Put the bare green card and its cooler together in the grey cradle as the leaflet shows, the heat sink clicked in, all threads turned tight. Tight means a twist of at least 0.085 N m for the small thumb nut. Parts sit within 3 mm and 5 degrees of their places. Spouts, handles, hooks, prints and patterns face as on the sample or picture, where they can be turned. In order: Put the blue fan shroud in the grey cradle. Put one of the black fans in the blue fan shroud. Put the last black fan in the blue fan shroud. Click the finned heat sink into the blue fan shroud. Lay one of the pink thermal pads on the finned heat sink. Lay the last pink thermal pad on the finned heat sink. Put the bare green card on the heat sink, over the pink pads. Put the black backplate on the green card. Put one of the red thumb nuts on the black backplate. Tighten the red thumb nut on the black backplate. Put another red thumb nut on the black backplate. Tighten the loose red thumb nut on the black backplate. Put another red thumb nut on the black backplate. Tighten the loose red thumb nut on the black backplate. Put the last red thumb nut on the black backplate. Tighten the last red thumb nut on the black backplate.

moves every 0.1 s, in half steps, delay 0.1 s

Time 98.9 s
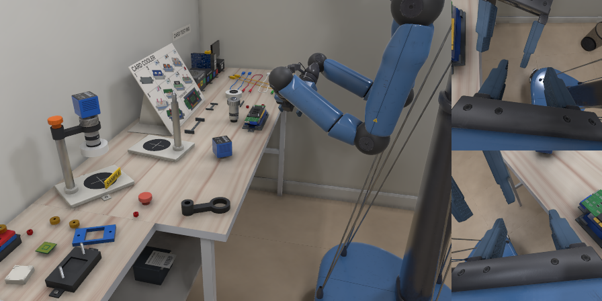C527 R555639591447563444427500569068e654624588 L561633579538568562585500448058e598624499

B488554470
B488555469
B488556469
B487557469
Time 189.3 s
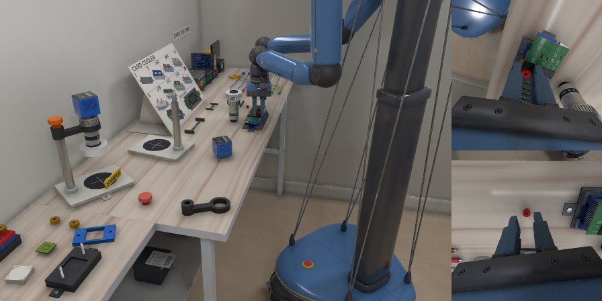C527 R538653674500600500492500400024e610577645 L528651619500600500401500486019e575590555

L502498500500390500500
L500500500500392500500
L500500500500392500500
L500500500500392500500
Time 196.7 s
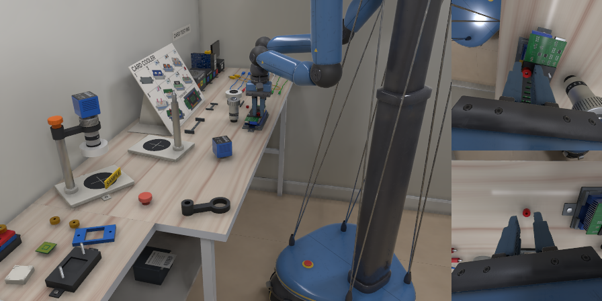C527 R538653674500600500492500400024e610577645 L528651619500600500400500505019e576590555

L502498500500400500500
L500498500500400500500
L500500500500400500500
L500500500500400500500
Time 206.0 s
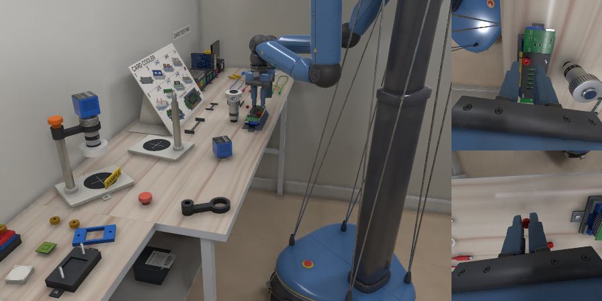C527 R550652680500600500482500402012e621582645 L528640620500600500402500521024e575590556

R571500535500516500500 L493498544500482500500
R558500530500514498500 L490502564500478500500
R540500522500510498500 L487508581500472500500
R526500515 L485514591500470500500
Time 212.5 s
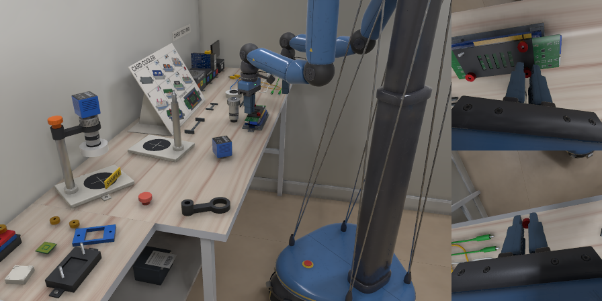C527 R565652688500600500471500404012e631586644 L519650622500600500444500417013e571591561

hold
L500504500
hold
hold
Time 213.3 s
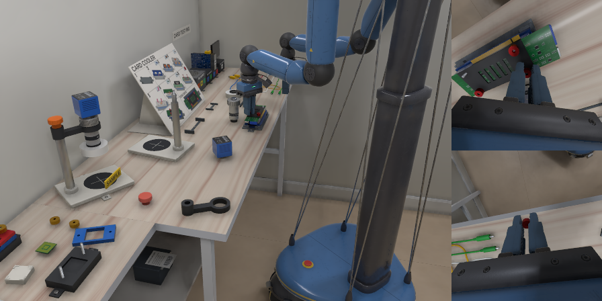C527 R565652688500600500471500404012e631586644 L519650622500600500410500457012e571591561

L502502500500604500500
L500502500500604500500
L500502500500604500500
L500502500500602500500
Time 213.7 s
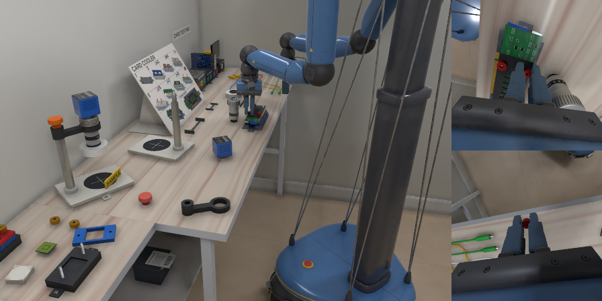C527 R565652688500600500471500404012e631586644 L519651622500600500406500535012e572591561

L500502500500602500500
L500502500500604500500
L500502500500604500500
L500502500500604500500
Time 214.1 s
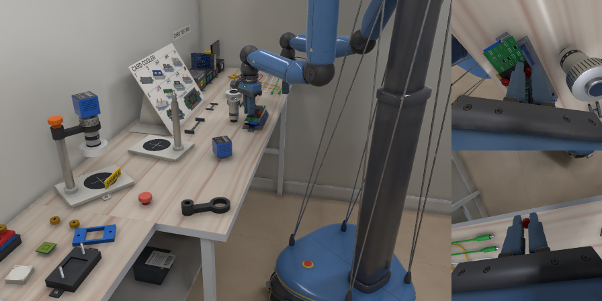C527 R565652688500600500471500404012e631586644 L519651622500600500459500591012e572591561

L500502500500604500500
L500502500500604500500
L500502500500604500500
L500502500500596500510
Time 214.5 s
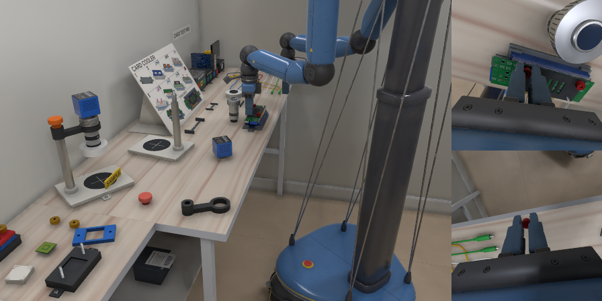C527 R565652688500600500471500404012e631586644 L519651622500600500545500589012e572591561

L500502500500558500507
L500502500500520500500
hold
L500500500500500500500
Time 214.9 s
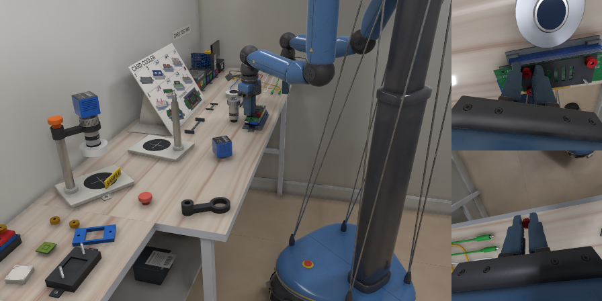C527 R565652688500600500471500404012e631586644 L519651622500600500560500580019e572591561

hold
L502500500500492500500
L502500500500454500500
L500498500500412500500
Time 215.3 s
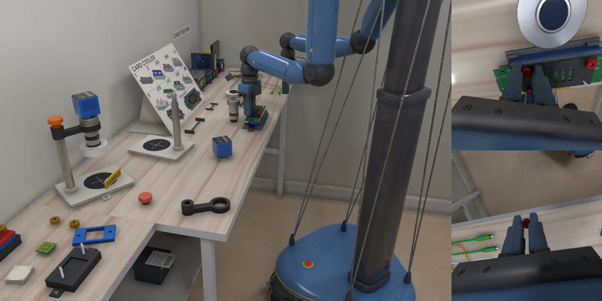C527 R565652688500600500471500404012e631586644 L520651622500600500547500588019e572591561

L500498500500394500500
L500500500500392500500
L500500500500392500500
L500500500500390500500
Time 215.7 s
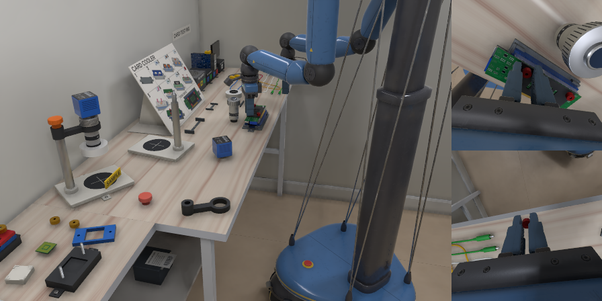C527 R565652688500600500471500404012e631586644 L519651622500600500468500595019e572591561

L500500500500390500500
L500500498500392500500
L500498498500392500500
L500498500500390500500
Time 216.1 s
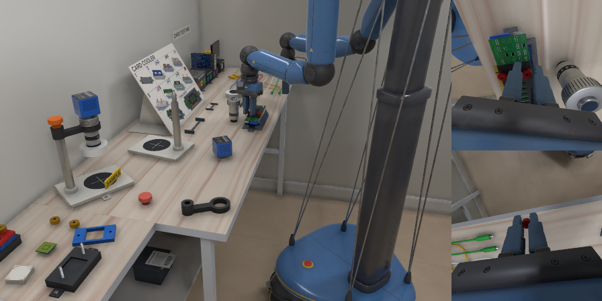C527 R565652688500600500471500404012e631586644 L519651621500600500404500529019e572591561

L500500500500390500500
L500500500500392500500
L500500500500392500500
L502500500500392500500
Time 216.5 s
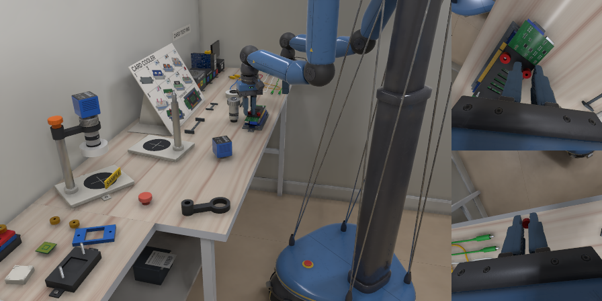C527 R565652688500600500471500404012e631586644 L519651621500600500409500458019e572591561

L502500500500390500500
L500498500500390500500
L500498500500392500500
L500500500500392500500
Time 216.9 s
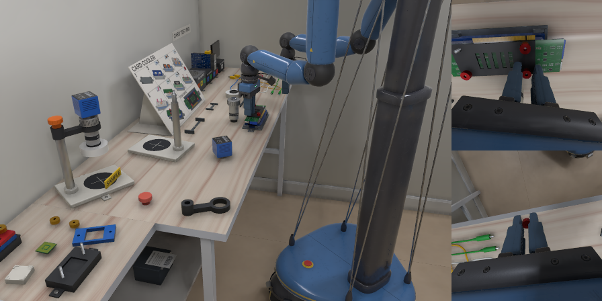C527 R565652688500600500471500404012e631586644 L519651621500600500470500405019e572591561

L500500500500392500500
L500500500500390500500
L500500500500390500500
L500498500500392500500
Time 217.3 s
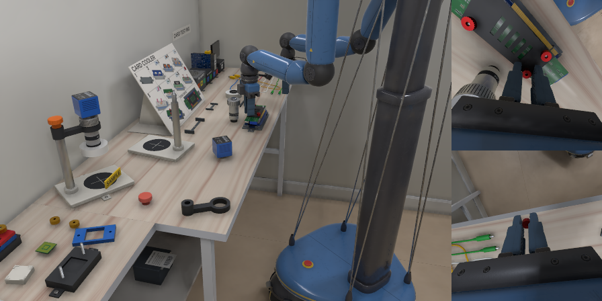C527 R565652688500600500471500404012e631586644 L519651622500600499551499414019e571591561

L500498500500392500500
L500500500500392500500
L500500500500392500500
L500500500500390502500
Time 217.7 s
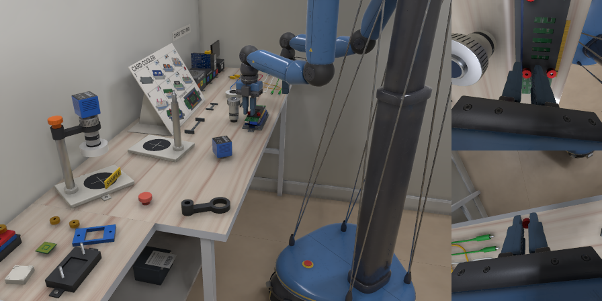C527 R565652688500600500471500404012e631586644 L519651622501600500598499480019e571591561

L500498500500390502500
L502498500500400500500
L502500500500438500500
L500500500500478500500
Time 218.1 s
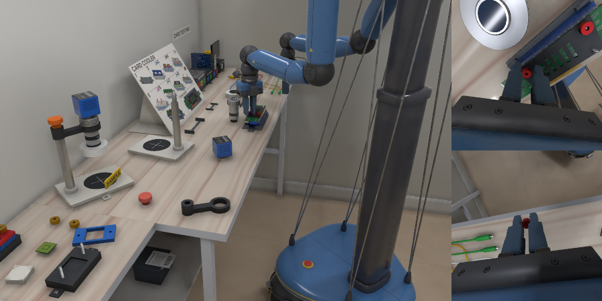C527 R565652688500600500471500404012e631586644 L520651622500600500588500547019e572591561

hold
L500500500500500500481
hold
hold
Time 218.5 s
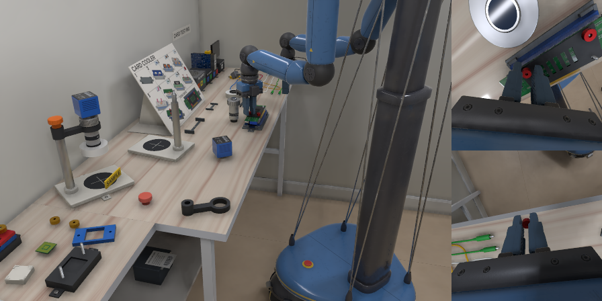C527 R565652688500600500471500404012e631586644 L519651622500600500588500548014e571591561

hold
hold
hold
L500500500500548500500
L500500500500594500500
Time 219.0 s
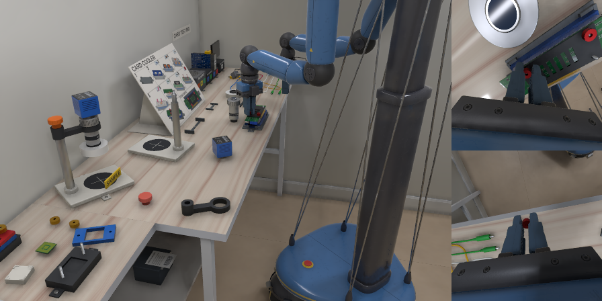C527 R565652688500600500471500404012e631586644 L519651622500600500597500524013e572591561

L500500500500608500500
L500500500500608500500
L500500500500608500500
L500500500500608500500
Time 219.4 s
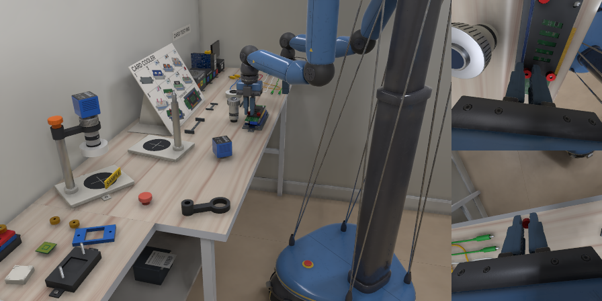C527 R565652688500600500471500404012e631586644 L519651622500600500589500454013e571591561

L500500500500610500500
L500500500500610500500
L500500500500608500500
L500500500500608500500
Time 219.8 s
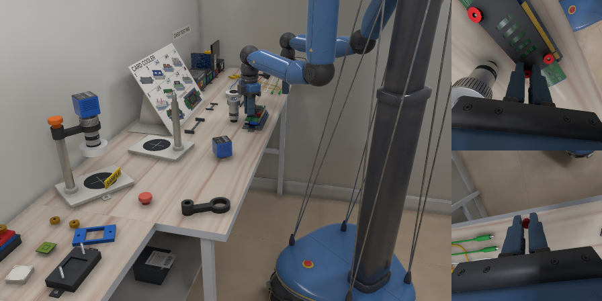C527 R565652688500600500471500404012e631586644 L519651622500600500525500403013e572591561

L500500500500608500500
L500500500500608500500
L500500500500610500500
L500500500500610500500
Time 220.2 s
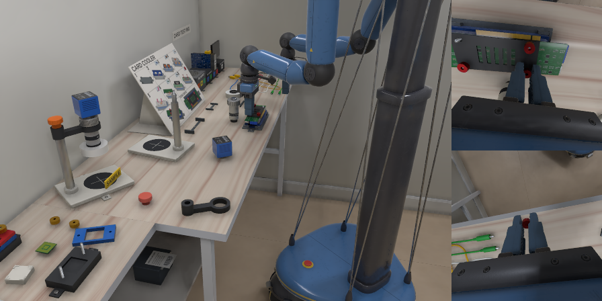C527 R565652688500600500471500404012e631586644 L519651622500600500437500422013e572591561

L500500500500608500500
L500500500500608500500
L500500500500610500500
L500500500500610500500
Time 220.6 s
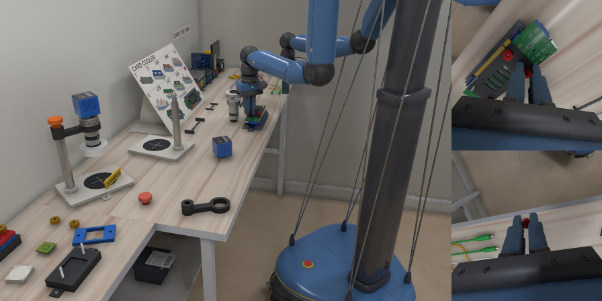C527 R565652688500600500471500404012e631586644 L519651622500600500401500484013e572591561

L500500500500608500500
L500500498500608500500
L500500498500610500500
L502500500500610500500
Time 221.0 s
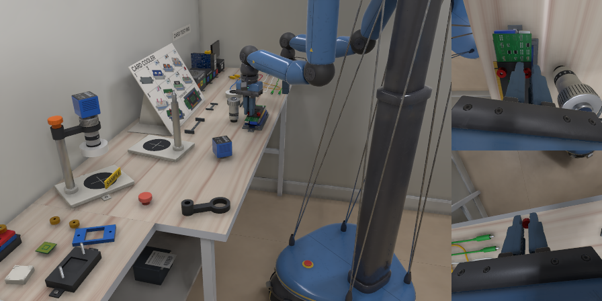C527 R565652688500600500471500404012e631586644 L519651622500600500429500571013e572591561

L502500500500608500500
L500500500500608500500
L500500500500608500500
L500500500500610500500
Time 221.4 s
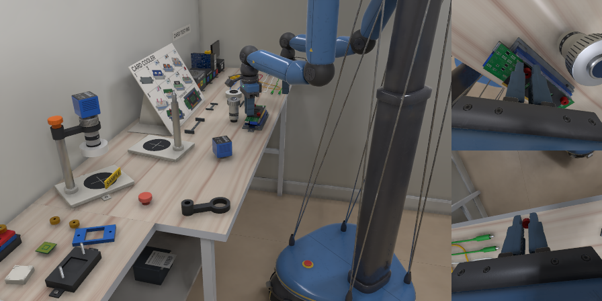C527 R565652688500600500471500404012e631586644 L519651622500600500505500600013e572591561

L500500500500610500500
L500500500500600500510
L500500500500562500506
L500500500500522500500
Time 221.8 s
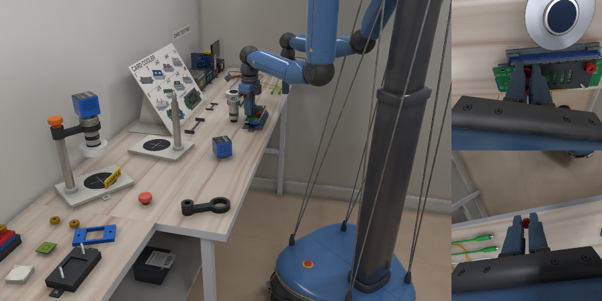C527 R565652688500600500471500404012e631586644 L519651622500600500559500581013e572591561

hold
hold
hold
L500500500500492500500
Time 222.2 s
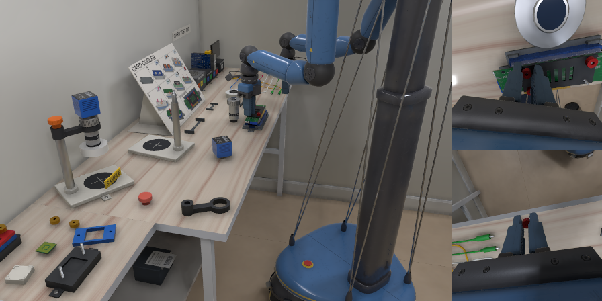C527 R565652688500600500471500404012e631586644 L519651622500600500560500580019e571591561

L500500500500454500500
L500498500500412500500
L500498500500394500500
L500500500500392500500
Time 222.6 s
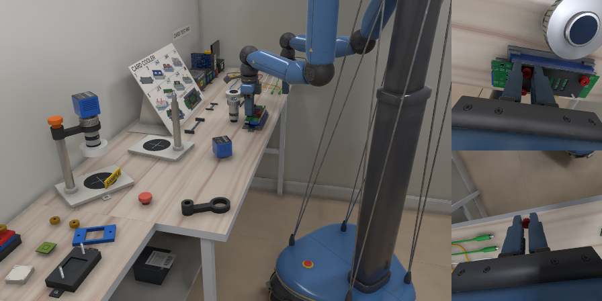C527 R565652688500600500471500404012e631586644 L519651622500600500498500600019e571591561

L502500500500392500500
L502500500500390500500
L500500500500390500500
L500500498498392500500
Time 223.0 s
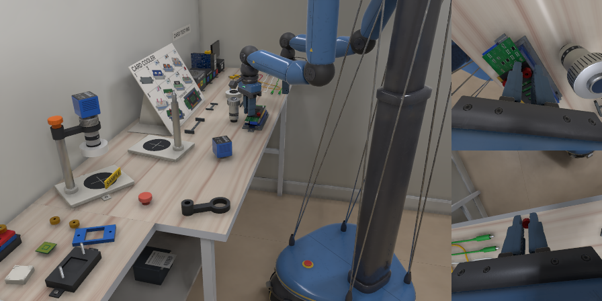C527 R565652688500600500471500404012e631586644 L519651622500600500432500573019e572591561

L500498500498392500500
L500498500500392500500
L500500500500392500500
L500500500500390500500
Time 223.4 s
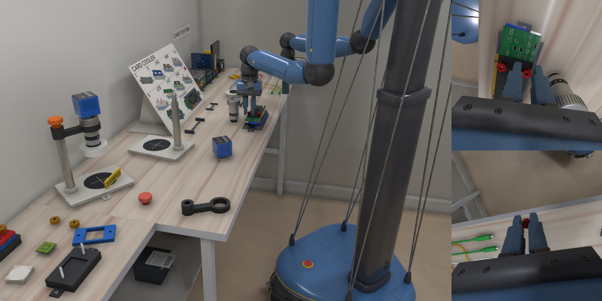C527 R565652688500600500471500404012e631586644 L519651621500600500400500499019e571591561

L500500500500392500500
L500500500500392500500
L500500500500390500500
L500498500500392500500
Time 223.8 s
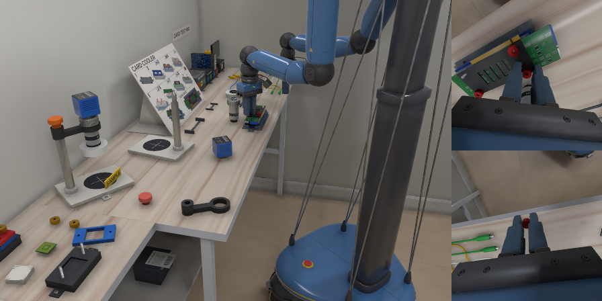C527 R565652688500600500471500404012e631586644 L519651622500600500434500425019e571591561

L500498500500392500500
L500500500500390500500
L502500500500390500500
L502500500500392500500
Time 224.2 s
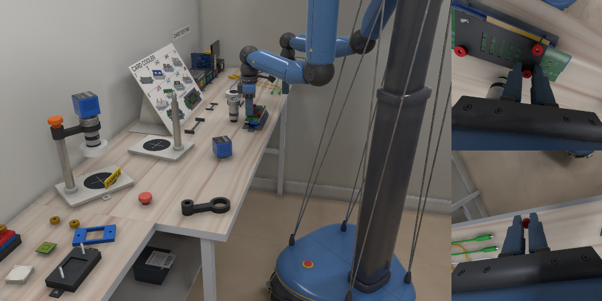C527 R565652688500600500471500404012e631586644 L519651622500600500512500401019e571591561

L500500500500392500500
L500498500500392500500
L500498500500392500500
L500500500500390500500
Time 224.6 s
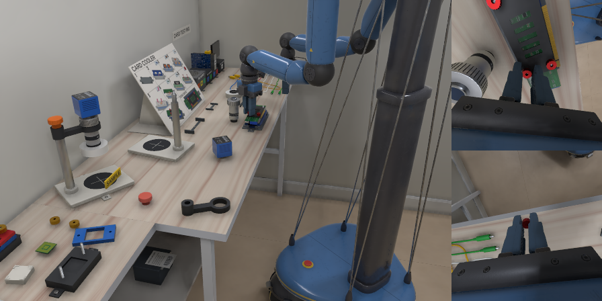C527 R565652688500600500471500404012e631586644 L519651622500600500581500442019e571591561

L500500498500390500500
L500500498500392500500
L500500500500392500500
L500500500498398500500
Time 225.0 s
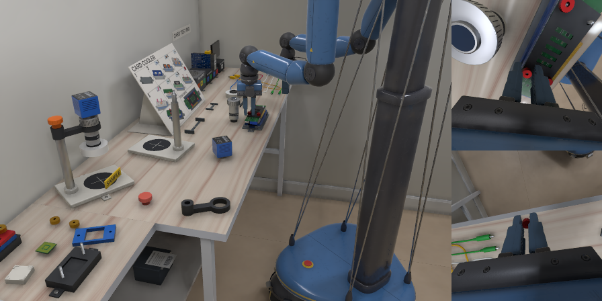C527 R565652688500600500471500404012e631586644 L519651621500600500595500531019e572591561

L500498500498438500500
L500498500500478500500
hold
L502500500500500500481
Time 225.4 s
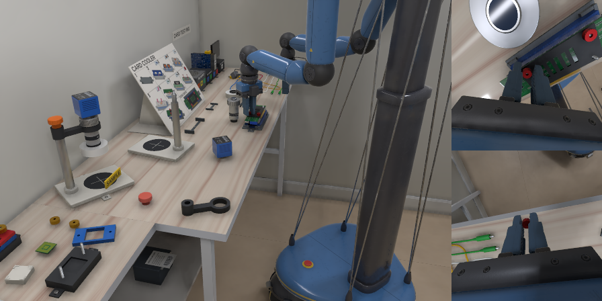C527 R565652688500600500471500404012e631586644 L519651621500600500588500548019e571591561

hold
hold
hold
hold
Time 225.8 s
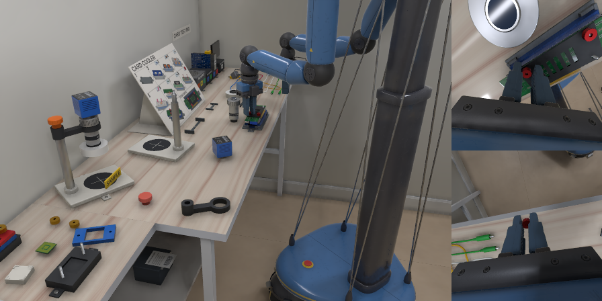C527 R565652688500600500471500404012e631586644 L519651621500600500588500548013e571591561

hold
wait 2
L500500500500548500500
L500500500500594500500
L500500500500608500500
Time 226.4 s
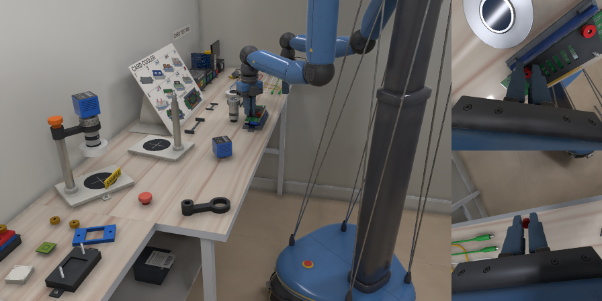C527 R565652688500600500471500404012e631586644 L519651621500600500597500524012e571591561

L500500500502608500500
L500500500502608500500
L500500500500608500500
L500500500500608500500
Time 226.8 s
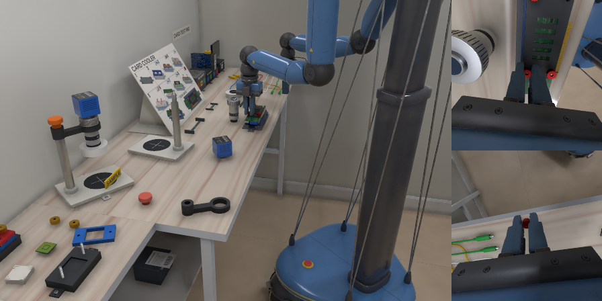C527 R565652688500600500471500404012e631586644 L519651621500600500583500445012e572591561

L500500500500608500500
L500500500500610500500
L500500500500610500500
L500500500500608500500
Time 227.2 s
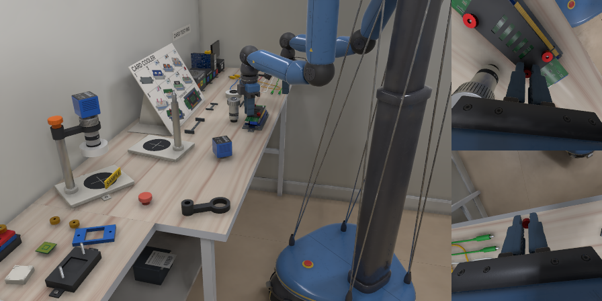C527 R565652688500600500471500404012e631586644 L519651622500600500515500401012e572591561

L502500500500608500500
L502500500500610500500
L500500500500610500500
L500500500500608500500
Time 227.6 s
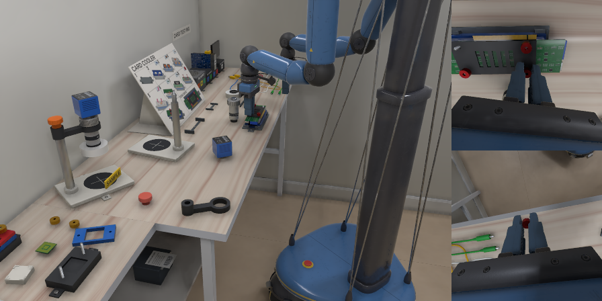C527 R565652688500600500471500404012e631586644 L519651622500600500437500423012e572591561

L500500500500608500500
L500500500500610500500
L500500500500608500500
L500500498500608500500
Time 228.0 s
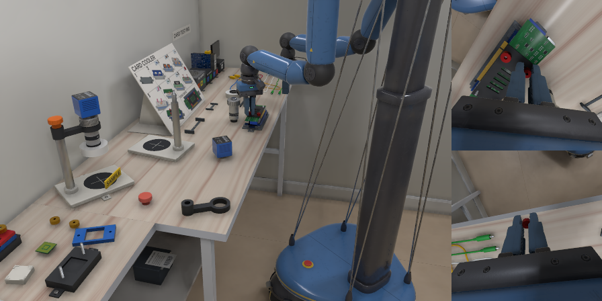C527 R565652688500600500471500404012e631586644 L519651622500600500400500495012e572591561

L500500498500608500500
L500500500500608500500
L500500500500610500500
L500500500500610500500
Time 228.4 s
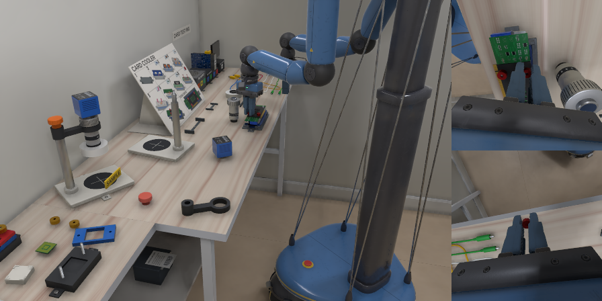C527 R565652688500600500471500404012e631586644 L519651621500600500429500570012e572591561

L500500500500608500500
L500500500500608500500
L500500500500610500500
L500500500500610500500
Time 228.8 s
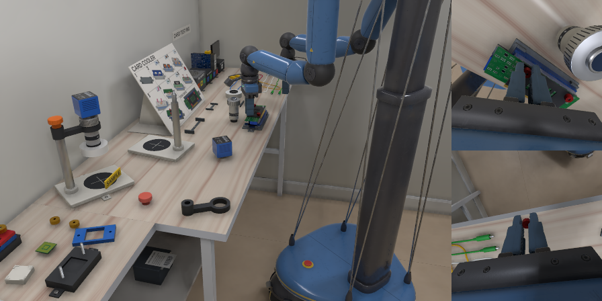C527 R565652688500600500471500404012e631586644 L519651621500600500515500599012e572591561

L500500500500602500510
L500500500500562500507
L500500500500520500500
hold
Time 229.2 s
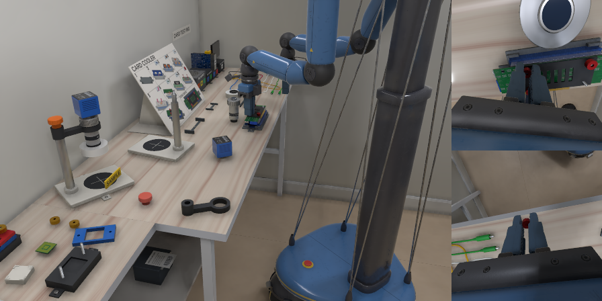C527 R565652688500600500471500404012e631586644 L519651621500600500560500580014e572591561

L500500500500492500500
L500500500500454500500
L500500500500412500500
L500498500500394500500
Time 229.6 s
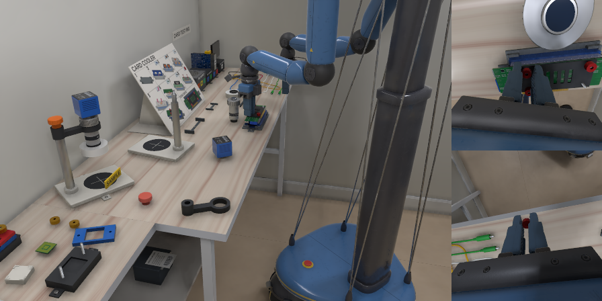C527 R565652688500600500471500404012e631586644 L519651621500600500529500596019e572591561

L500498500500392500500
L500500500500392500500
L500500500500392500500
L502500500500392500500
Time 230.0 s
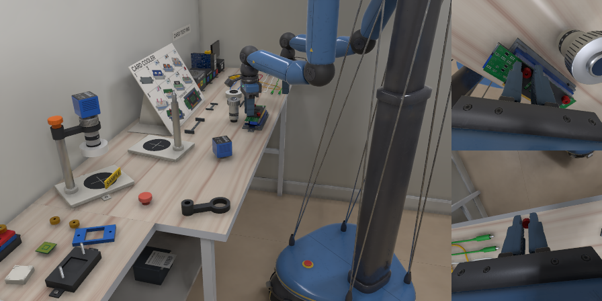C527 R565652688500600500471500404012e631586644 L519651622500600500458500591019e572591561

L502500500500390500500
L500498500500390500500
L500498500500392498500
L500500500500392498500
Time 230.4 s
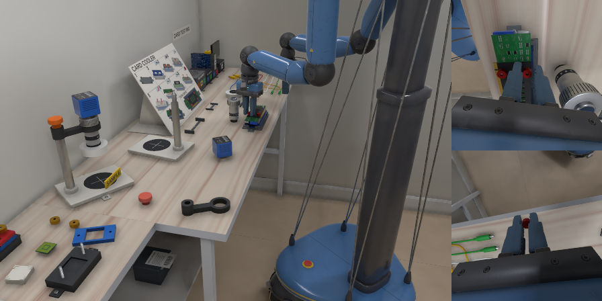C527 R565652688500600500471500404012e631586644 L519651621500600500404500529019e572591561

L500500500500390500500
L500500500500392500500
L500500500500392500500
L500498500500390500500
